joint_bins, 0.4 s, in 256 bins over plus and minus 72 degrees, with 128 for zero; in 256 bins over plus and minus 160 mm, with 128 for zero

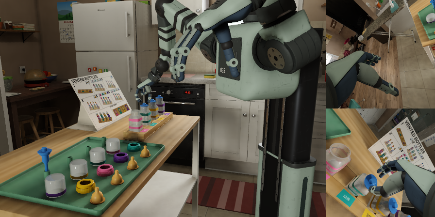R joints 143 37 -67 117 -42 17 -31, 289 -571 158, 0 1 -100, 84 -55 -1, 37, tips 13 14 104, 20 65 104, 6 62 106, -8 35 51. L joints 153 -8 -77 119 -69 -18 -21, 386 406 395, 0 0 -100, -100 0 0, 81, tips 13 10 103, 18 -89 104, 3 -90 105, -11 -90 102. Torso joints 791. Base. Camera 571 820 442, -26 -94 -23, -96 27 -1

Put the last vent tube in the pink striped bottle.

124 110 146 139 138 134 139 107 128 130 128 129 123 129 128 128 128 128 127 130 128 128 128 128 128 128 128 255 128 128 128 128 128 128 128 128 128 128 128 128 128 128 128 128
